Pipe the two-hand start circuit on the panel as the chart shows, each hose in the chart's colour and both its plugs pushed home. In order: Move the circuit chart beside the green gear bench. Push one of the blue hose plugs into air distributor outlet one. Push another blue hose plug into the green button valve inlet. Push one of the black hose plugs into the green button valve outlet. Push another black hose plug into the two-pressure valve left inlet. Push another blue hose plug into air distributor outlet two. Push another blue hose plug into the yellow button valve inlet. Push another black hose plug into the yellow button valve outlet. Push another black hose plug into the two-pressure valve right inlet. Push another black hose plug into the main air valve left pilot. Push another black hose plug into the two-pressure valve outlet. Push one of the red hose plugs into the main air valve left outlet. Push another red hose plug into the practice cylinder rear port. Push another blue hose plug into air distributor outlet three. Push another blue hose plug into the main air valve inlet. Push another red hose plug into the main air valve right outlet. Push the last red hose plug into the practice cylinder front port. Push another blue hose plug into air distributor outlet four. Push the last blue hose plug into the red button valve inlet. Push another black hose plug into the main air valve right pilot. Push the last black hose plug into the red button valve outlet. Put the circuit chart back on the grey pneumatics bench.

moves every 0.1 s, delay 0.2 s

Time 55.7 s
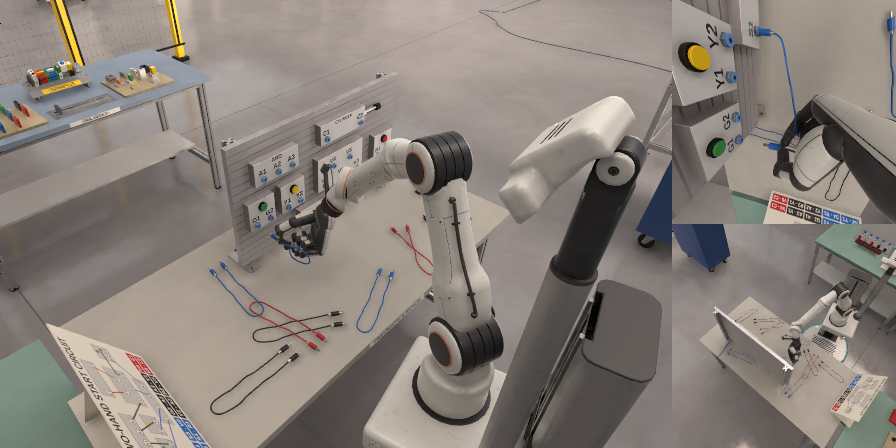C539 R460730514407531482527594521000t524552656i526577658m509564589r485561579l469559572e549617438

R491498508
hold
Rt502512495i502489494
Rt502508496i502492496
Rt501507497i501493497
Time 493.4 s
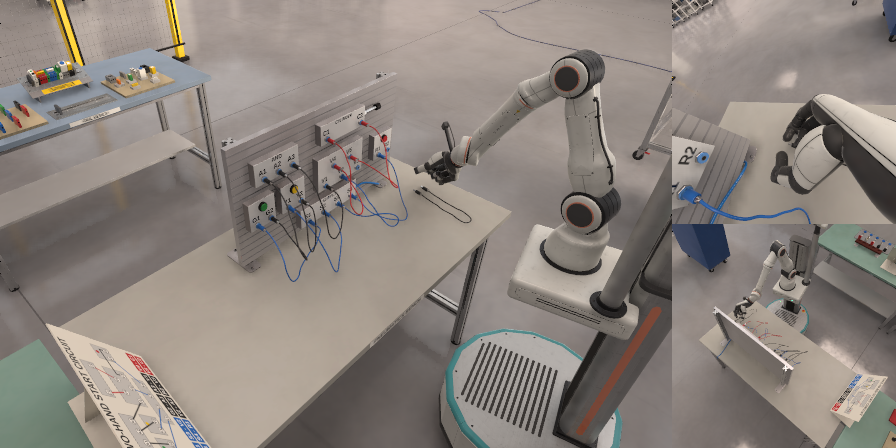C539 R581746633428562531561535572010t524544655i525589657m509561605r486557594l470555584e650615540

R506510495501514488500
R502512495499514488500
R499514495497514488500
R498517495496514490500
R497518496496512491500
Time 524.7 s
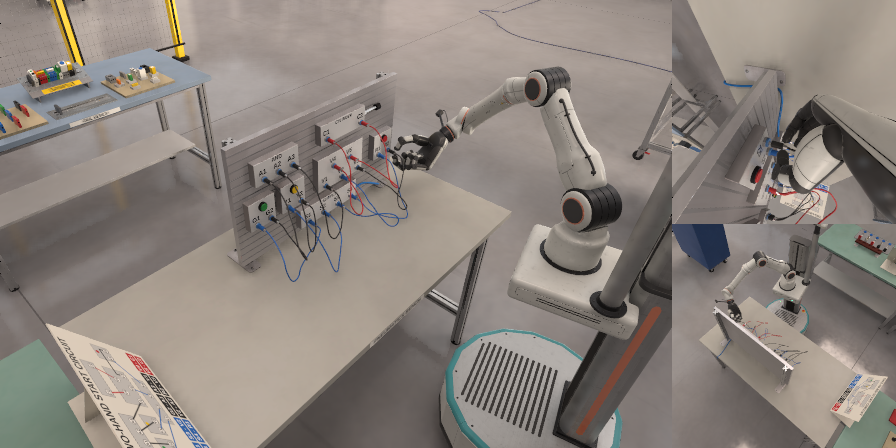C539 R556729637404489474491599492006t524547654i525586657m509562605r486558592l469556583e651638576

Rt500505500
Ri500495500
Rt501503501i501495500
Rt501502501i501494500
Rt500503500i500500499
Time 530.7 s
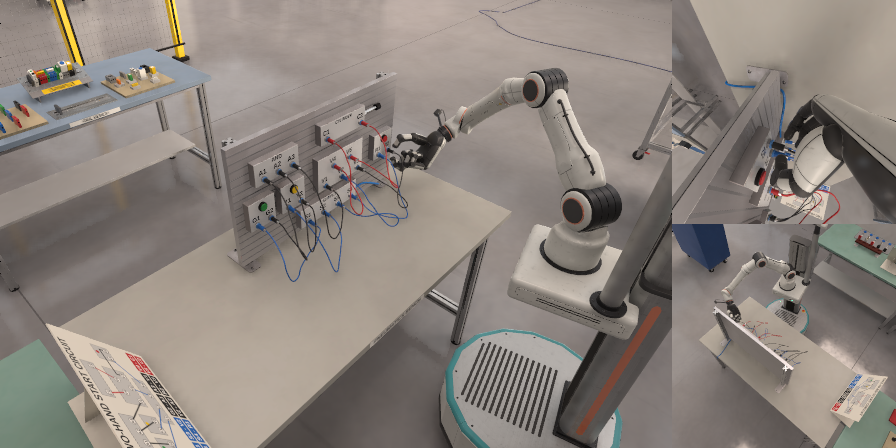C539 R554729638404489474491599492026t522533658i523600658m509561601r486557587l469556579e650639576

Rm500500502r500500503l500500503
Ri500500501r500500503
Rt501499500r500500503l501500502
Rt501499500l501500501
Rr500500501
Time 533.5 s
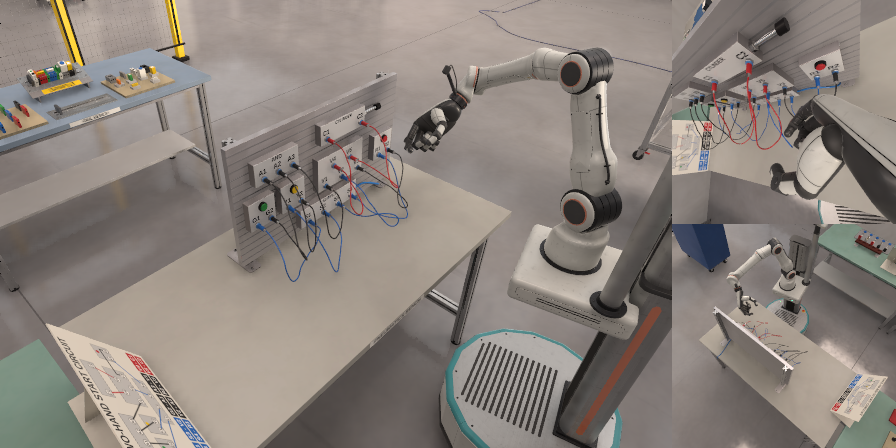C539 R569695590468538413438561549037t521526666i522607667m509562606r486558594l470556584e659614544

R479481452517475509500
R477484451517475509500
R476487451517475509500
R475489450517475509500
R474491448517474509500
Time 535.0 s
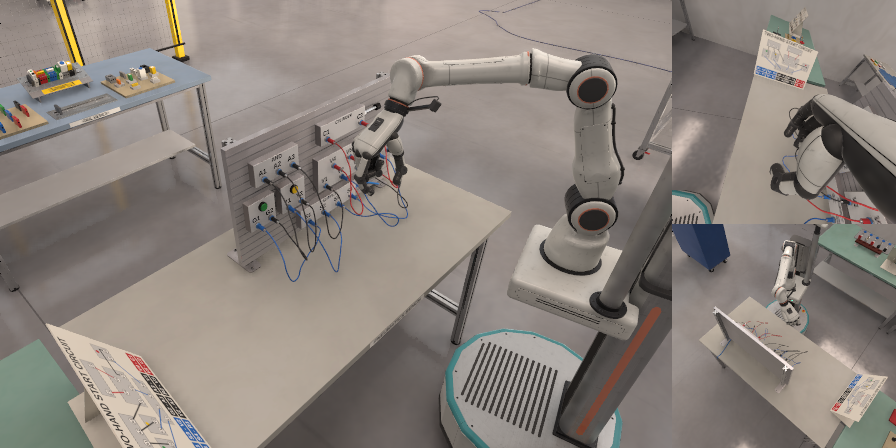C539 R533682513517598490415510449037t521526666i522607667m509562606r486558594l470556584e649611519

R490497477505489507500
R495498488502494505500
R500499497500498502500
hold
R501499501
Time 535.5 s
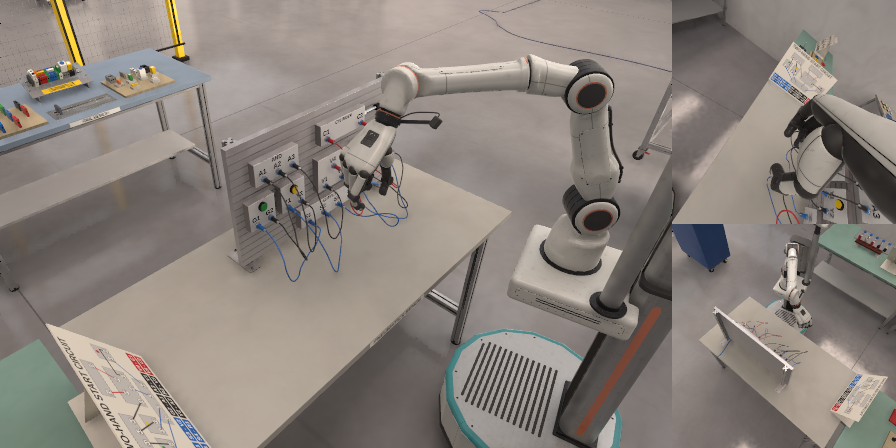C539 R525682500506600506429508430037t521526666i522607667m509562606r486558594l470556584e645612515

R501499500
Rt501497502i500505503m499500504r500499501
Rt503486508i501518510m499500525r500495513l501498505
Rt501476511i504526511m497526556r498513553l501499533
Rt500471508i505529506m497569564r496560575l496528564
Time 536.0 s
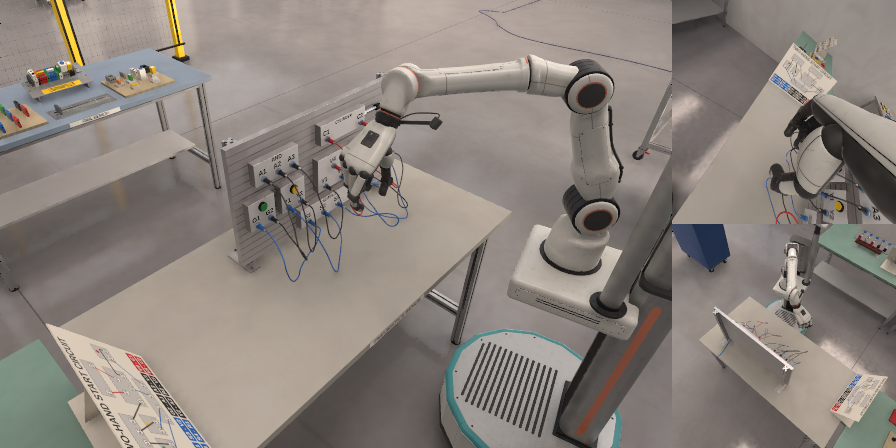C539 R525682499505600505429508430041t522524667i521610669m509562608r486557595l470555584e645612515

Rt497476502i507523500m498583544r497584562l488577559
Rt502484499m500560515r499572525l488583530
Rt500491498m500527501r500533502l492561498
Rr500518497l500525491
Rl501511494
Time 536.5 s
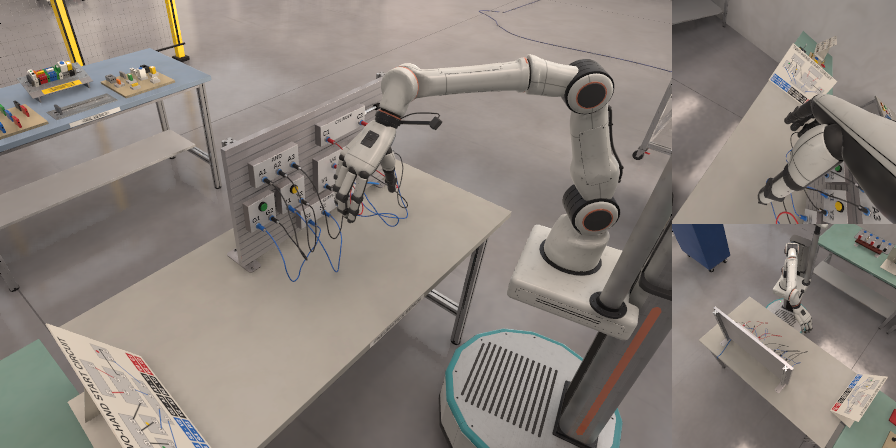C539 R525682499506600505429507430136t523487676i529648677m506645678r483637675l459631653e645612515

Rt499499500
hold
Rl500502499
hold
B500503500
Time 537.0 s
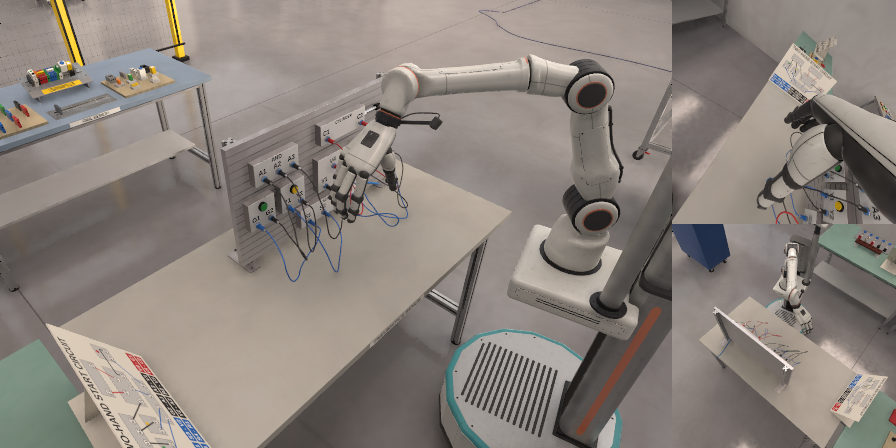C539 R525682500505600505429507430136t521484675i529648677m505649678r483649672l460645647e645612515

B501508500
B502515500
B503521500
B504527500
B505533500
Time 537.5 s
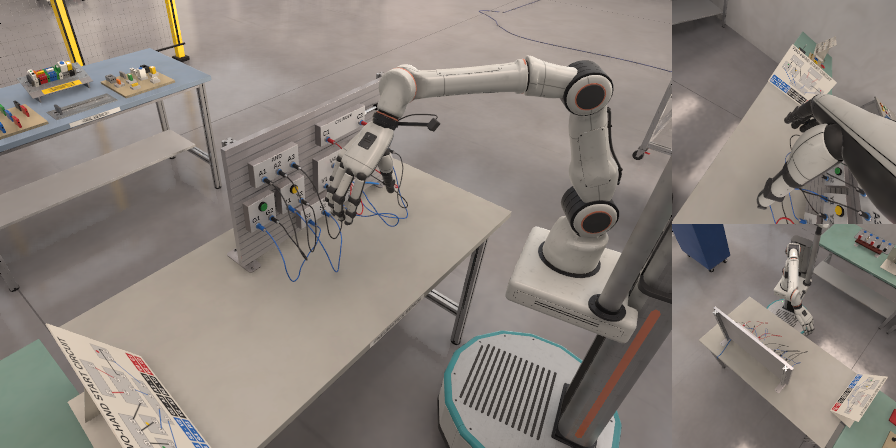C539 R522682495505600505429507430136t521484675i529648677m505649678r483649672l460647646e642612510

B506539501
B506544501
B507549500
B507554500
B508557500
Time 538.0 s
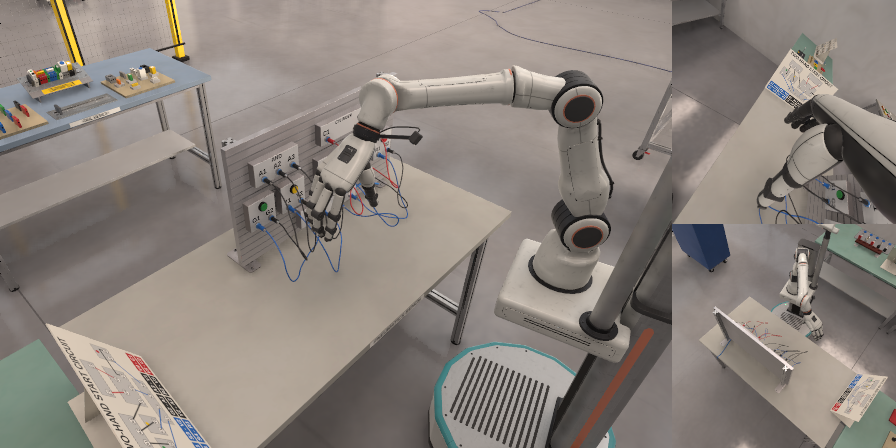C539 R508682477505600505429507430136t521484675i529648677m505649678r483649672l460647646e628612493

B509561500
B509565501
B509567501
B510569500
B510571500
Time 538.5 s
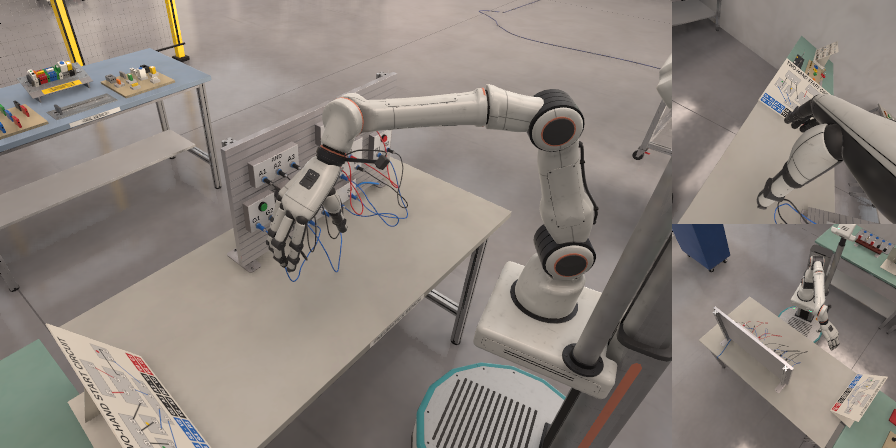C539 R487682450505600505429507430136t521484675i529648677m505649678r483649672l460647646e607612466

B510572501
B510573501
B510574500
B510572500
B510571501
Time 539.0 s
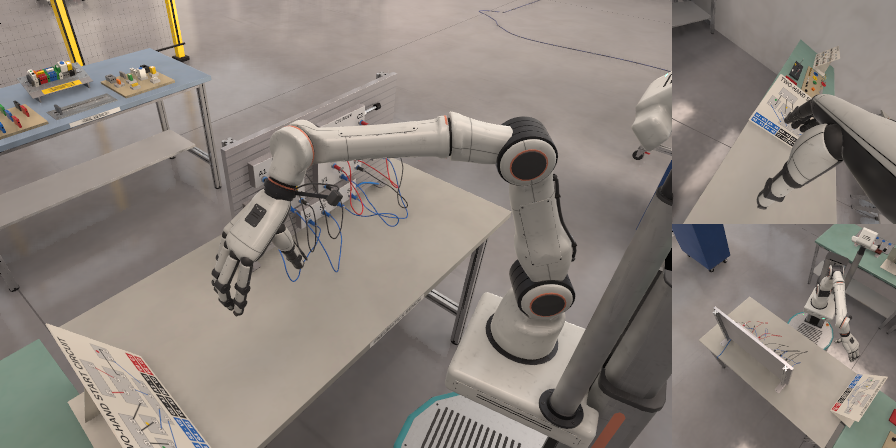C539 R463682418505600505429507430136t521484675i529648677m505649678r483650672l460647646e583612434

B510569501
B510568500
B509565500
B508561500
B508557501
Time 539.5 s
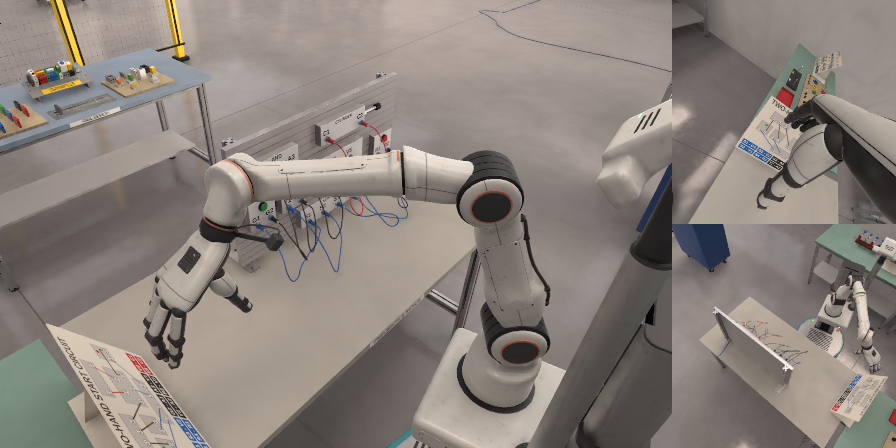C539 R442682391505600505429507430136t521484675i529648677m505649678r483650672l460647646e564612410

B508552501
B507549500
B506542500
B505538500
B504532500
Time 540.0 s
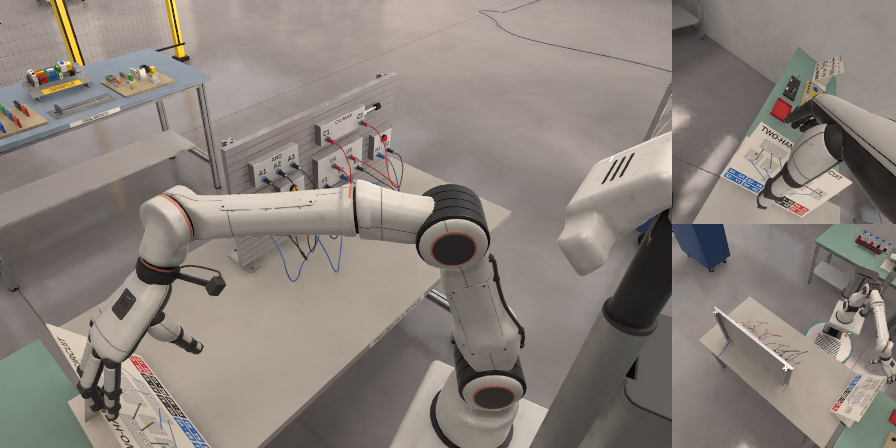C539 R423682366506600505429508430136t521484675i529648677m505649678r483650672l460647646e543612383

B504526500
B503520500
B502514500
B501507500
hold
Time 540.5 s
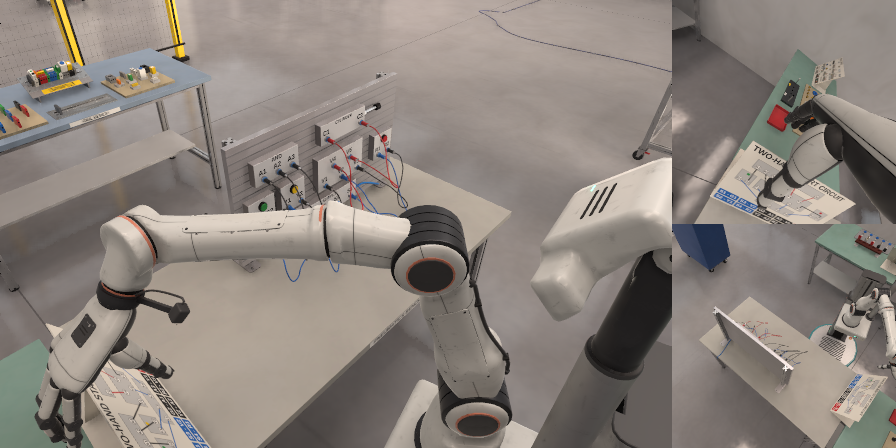C539 R415682356506600505429508430136t521484675i529648677m505649678r483650672l460647646e535612372

hold
hold
hold
R499500502t500505501i500495501m500497499r500497500l500498501
R496501506t500511501i500489501m500492499r500491500l500494503
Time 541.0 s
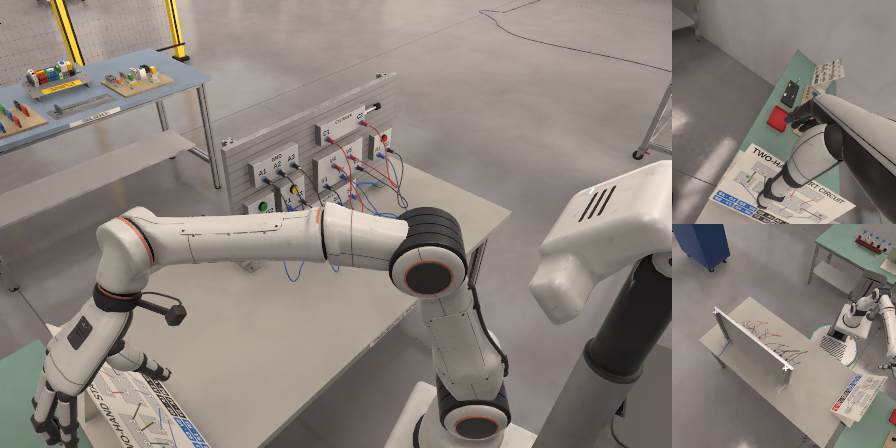C539 R414682356505600505429507430136t521484675i529648677m505649678r483650672l460647646e534612372

R492503511t500515502i500486501m500488500r500488500l500492504
R489505514t500512501i500488500m500487501r500488500
R483508519i500489500m500487501r500488500
R478510525i500489500m500488500r500487500l501496502
R474511529i500489500m500489500r500488500
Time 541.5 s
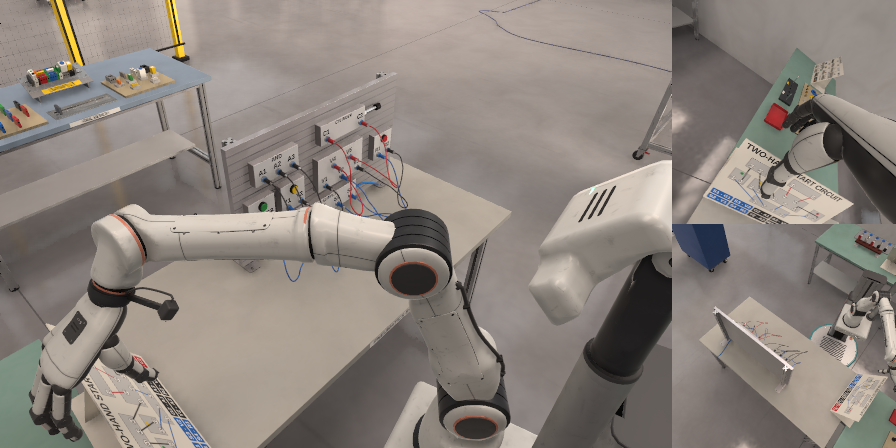C539 R408684362506600505429508430110t522500679i529630678m506633678r483634672l460639650e528615374

R472512530t500500498i500489500m500488500r500488500l501495502
R472514530t500507499i501489500m500488500r500488500l500492503
R472516529t500510500i501489500m500488500r500488500l500492503
R474520523t500511500i500488500m500487500r500488500l500491502
R477526516t500511500i500488500m500487500r500488500l500489501
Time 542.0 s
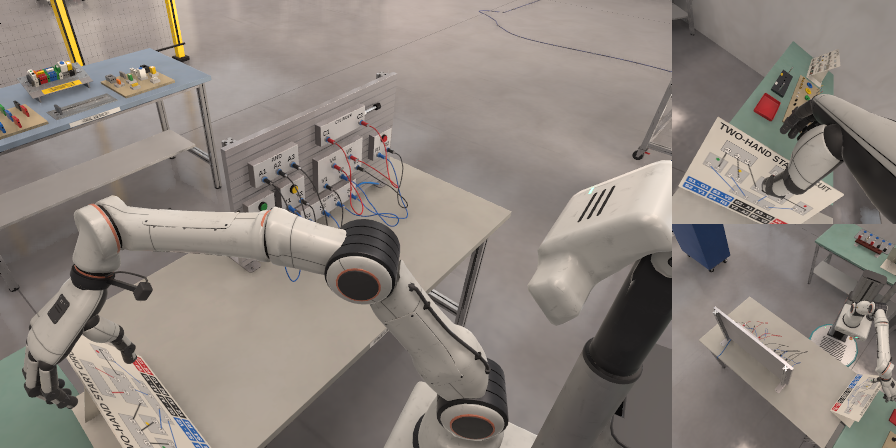C539 R393692377506600505429508430085t522507677i530612678m506614678r483614672l461629654e510626381

R483532506t500511500i500487500m500487500r500488500l500487500
R491534499t500511500i500487500m500487500r500488500l500489500
R500528498t500511500i500494500m500489500r500489500l500489500
R505520502t500511500i500494500m500494500r500495500l500488500
R507513504500501501500t500512500m500497500r500496500l500489500
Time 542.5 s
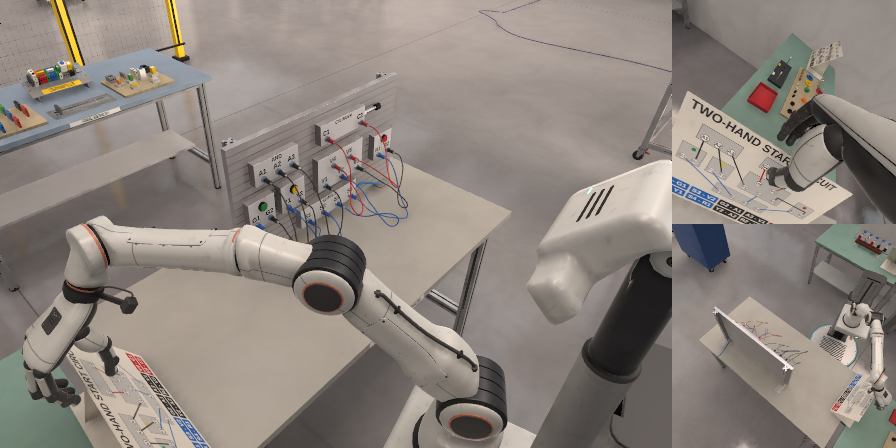C539 R385708381507600505429508430051t522522677i530594678m506595678r483597673l461613655e502634383

R506508504500501501500t500512500l500488500
R504505503t500512500l500495500
R503503502t500506499i500496499m500498499l500494500
R503501501t500502500i500500499m500500499l500498500
Rt500502500i500501500l500497500
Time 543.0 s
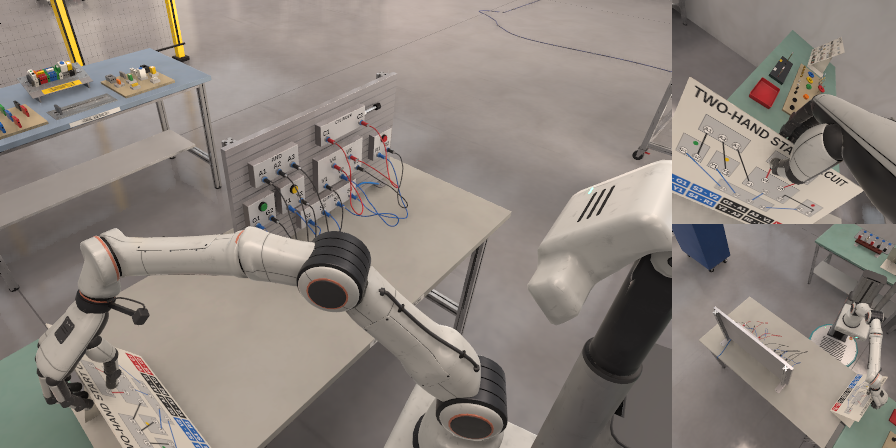C539 R387714382505600505429507430028t522541677i530590678m506590678r483591673l461597655e504632383

Rm500501500
R501499500
hold
hold
R502499501
R502499502
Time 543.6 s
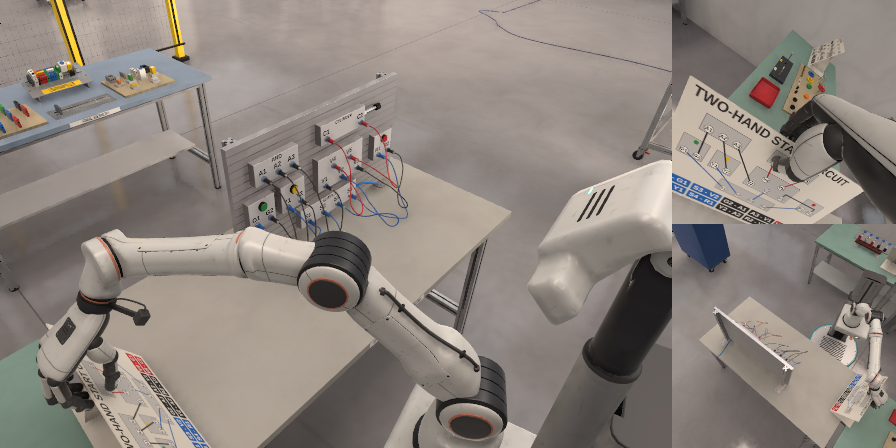C539 R387714382505600505429507430027t522543677i530591678m506590678r483591673l461594655e504632383

hold
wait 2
Rt499505500i500494500m500496500r500495500l500494500
hold
Rt500505500i500494500m500496500r500495500l500494500
Rt500505500i500494500m500496500r500495500l500494500
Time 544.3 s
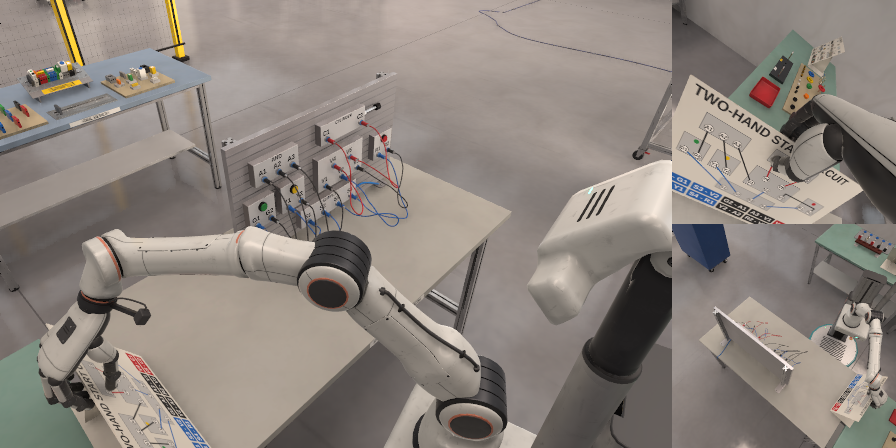C539 R387714383505600505429507430025t522544677i530590678m506590678r483590673l461592655e504632383

Rt500505500i500494500m500496500r500495500l500494500
Rt500505500i500494500m500495500r500495500l501494500
Rt500502499i500494499m500495500r500495500l501500500
Rt500500499i500494499m500495500r500495500
Rm500495500r500495500
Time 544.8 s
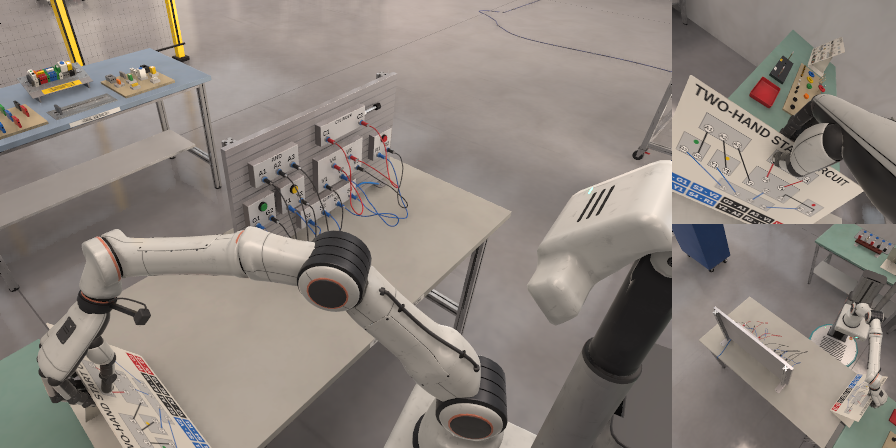C539 R387714383506600505429508430008t521551677i530579678m506582678r483581673l460583656e504632383

Ri500499500m500495500r500496500
Ri500501500m500495500
Rt501509498i499496499m500500499l500499499
Rt502518495i499491497m500499498r500497499l500498499
Rt503525491i499487495m500497497r500496498
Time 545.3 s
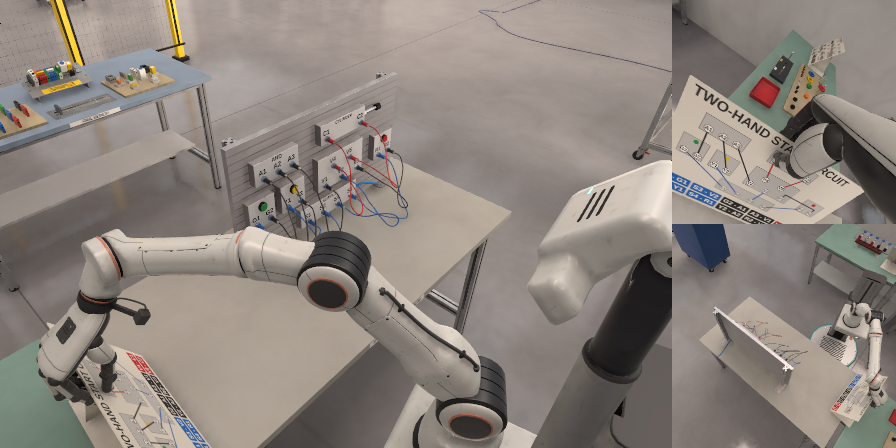C539 R387714383506600505429508430004t521550676i530575678m506575678r483576673l461584655e504632383

Rl500499500
Rt502524491i499487495m500495498r501496498
Rt502523492
Rm501496499
hold
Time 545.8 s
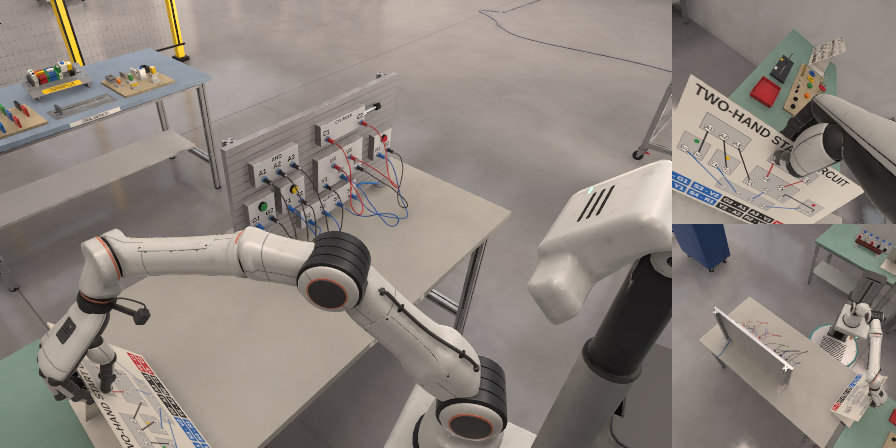C539 R387714383506600506429508430000t522553676i530573678m505574676r483575673l461583655e503632383

R503498501
R504496503
R507494505
R509492508
R512488511
R514484513
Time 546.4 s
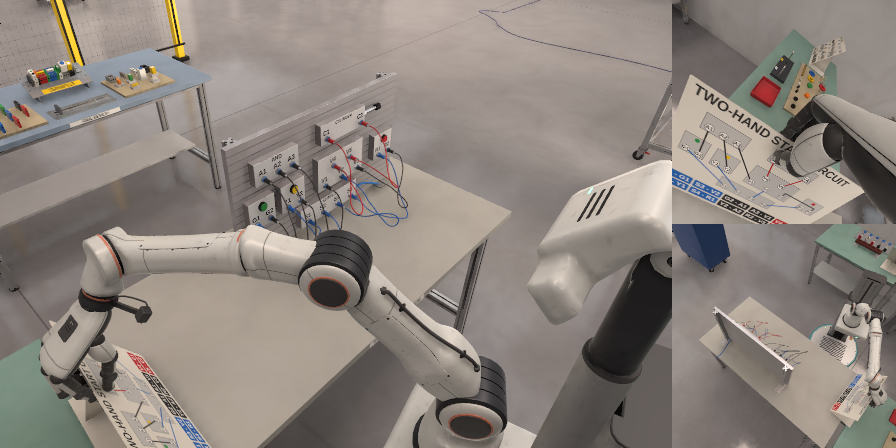C539 R388713384506600506429508430000t522553676i530573678m506574677r483575673l461583655e505631384

R516481515
R517479516t502523492i498486495m500495498
R515480513
R511482509
R507486506
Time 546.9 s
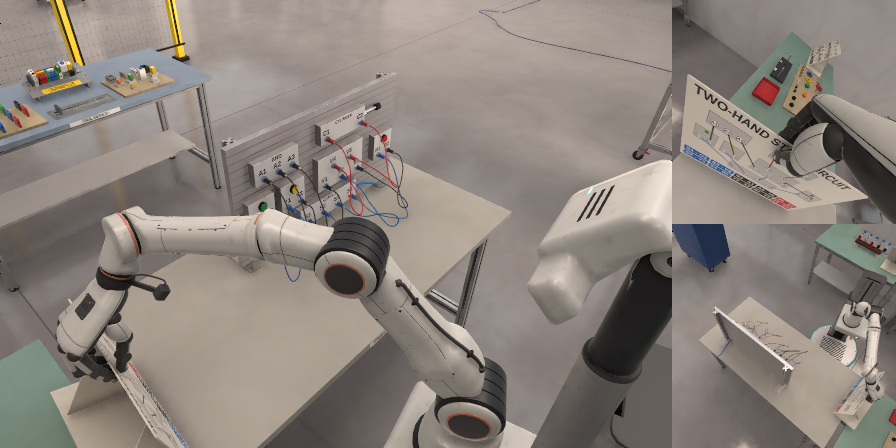C539 R395706391505600505428507430000t522554676i530573678m506574677r483574672l461583655e511626385

R504490503
R503491502
R503493502
R503495502
R502497501
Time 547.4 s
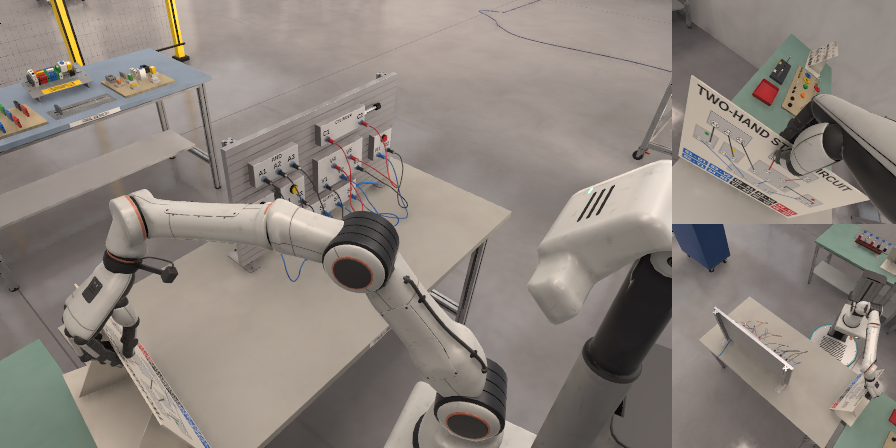C539 R398700394505600505428507430000t522554676i529573678m506573677r483573672l461583655e514624386

hold
hold
R505498502500501500500t502523491i499486494r500499500
R509497503500503500500
R514496506500507501500
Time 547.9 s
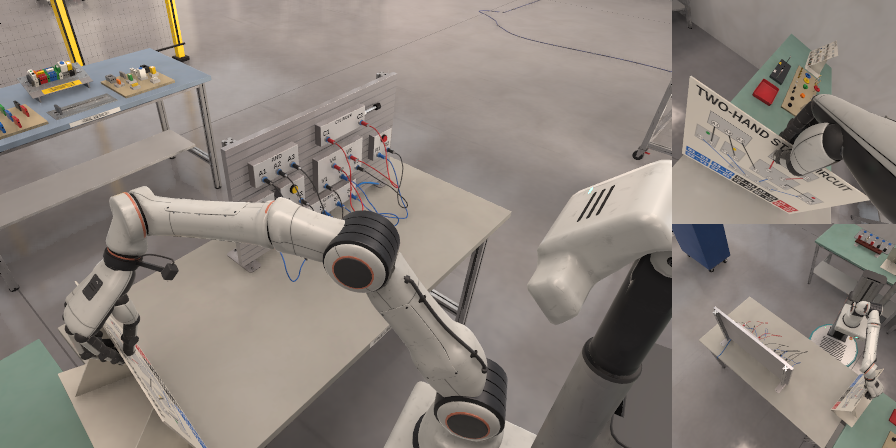C539 R399699394506600505428507430000t522554676i529573678m506573677r483573672l461583655e514624386

R519496509500510500500
R526496513500513500500
R531496515501515500500
R535495516501517500500
R536495516500518500500
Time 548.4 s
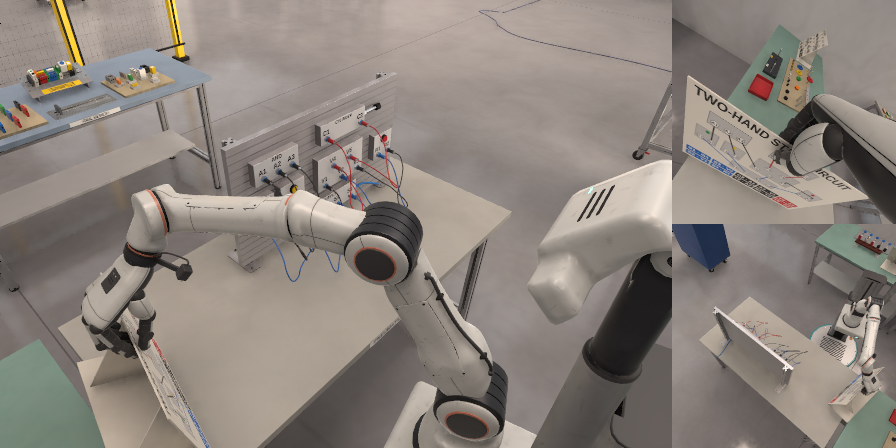C539 R408698399506600504417507445000t521554676i529573678m506573677r483574672l461583655e528616383

R537496517500518500500
R536496518501518499500
R537496518501518499500
R539496518501518499500
R540497518501517499500
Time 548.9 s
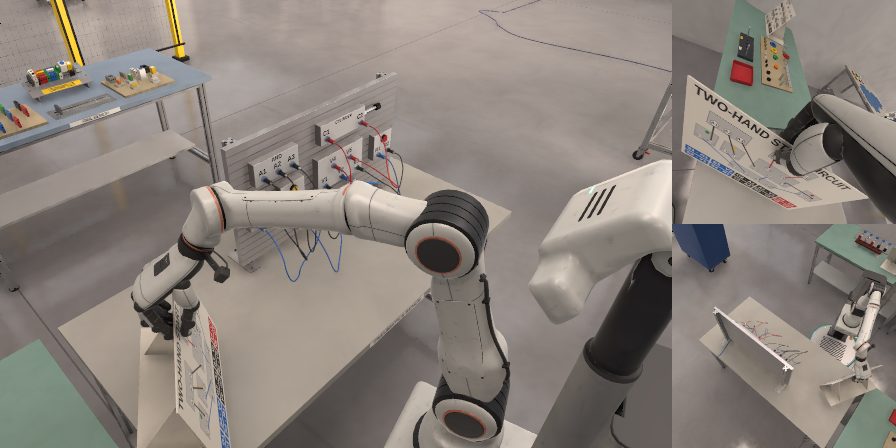C539 R427696408507600501403507476000t521554676i529573678m506573677r483574672l461583655e549608377

R540498519501517499500
R541498520501518499500
R541498520501518499500
R540498520501518498500
R541499521501518498500
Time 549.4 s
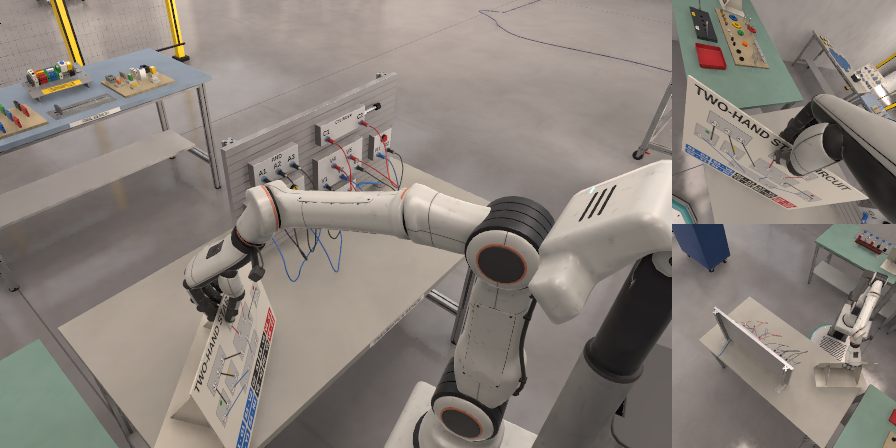C539 R449696418506600499401506510000t521554676i529573678m506573677r483574672l461583655e567607368

R542499523501517498500
R542499526501516498500
R539499529501514498500
R538500532501512499500
R536500534501510499500
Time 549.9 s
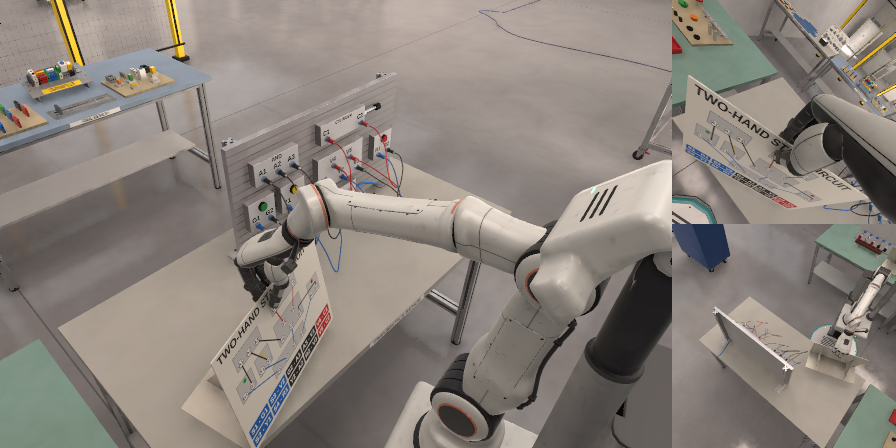C539 R469696429506600497408506539000t521554676i529573678m506573677r483574672l461583655e577608360

R536500535501509498500
R535501536500509498500
R535501537500508498500
R535501537501508498500
R535501537501507498500
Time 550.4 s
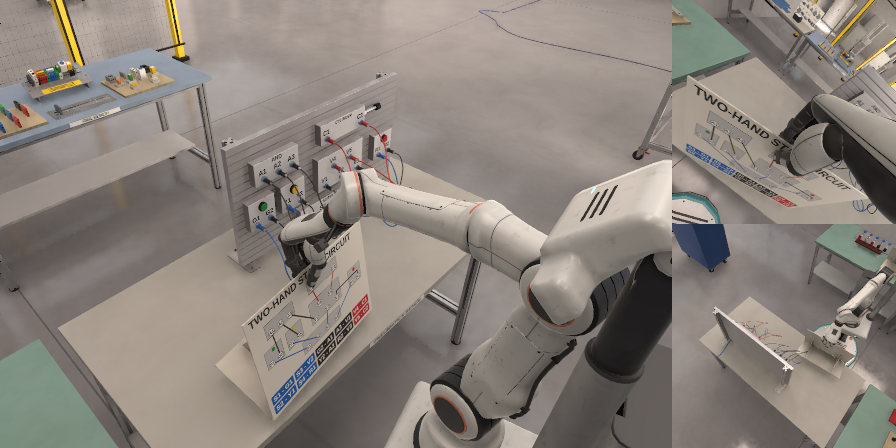C539 R489697447504600495418506557000t521554676i529573678m506573677r483574672l461583655e576609354

R534501536501505498500
R533502537501503499500
R532502537
R533502538t501522492
R533502537
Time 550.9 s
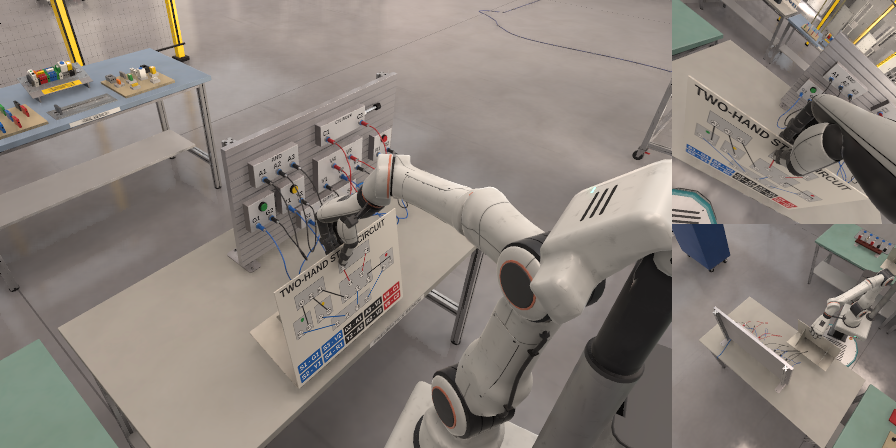C539 R509699468504600494425507566000t521554676i529573678m506573677r483573672l461583655e568607361

R533503537
R532503537
R532503537
R532504536
R532506536
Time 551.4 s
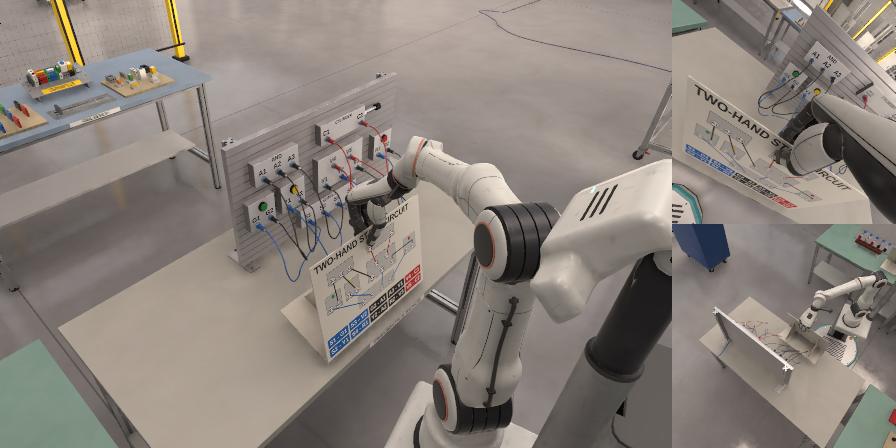C539 R527701488505600494425507566000t521554676i529573678m506573677r483574672l461583655e564607377

R527510537
R520514538
R501514534
R484511528
R478508519
